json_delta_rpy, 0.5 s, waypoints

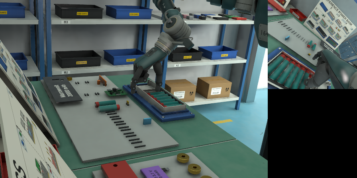R 501 -108 50, 1 1 -100, 100 0 1, 51, tips 15 2 124, 15 92 125, 6 43 74, -10 40 65, -21 39 59. Base. Camera 987 770 419, -42 -84 -35, -90 43 7

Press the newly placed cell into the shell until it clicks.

{"arm": {"position": {"x": 2.7, "y": 1.0, "z": -20.0}, "rotation": {"roll": 0.1, "pitch": 0.0, "yaw": -0.1}, "grip": 0.54, "thumb": {"thumb_x": 0.0, "thumb_y": -0.3, "thumb_z": 0.0}, "index": {"index_x": 0.1, "index_y": 0.0, "index_z": 0.0}, "middle": {"middle_x": 0.0, "middle_y": 0.0, "middle_z": 0.1}, "ring": {"ring_x": 0.0, "ring_y": 0.0, "ring_z": 0.8}, "little": {"little_x": 0.3, "little_y": 0.0, "little_z": 0.0}}, "base": {"forward": -0.2, "left": 0.4, "turn_left": 0.0}}
